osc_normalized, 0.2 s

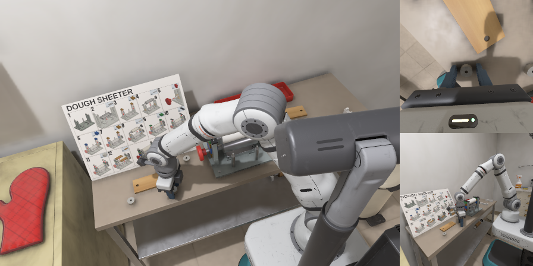R 353 394 772, 0 0 -100, 87 -49 0, 42. Base. Camera -227 367 1697, 65 -11 -75, -28 -95 -10

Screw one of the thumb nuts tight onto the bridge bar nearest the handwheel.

[0.001, 0.003, 0.002, 0.000, 0.000, 0.000, 0.97, 0.000, 0.000, 0.000]
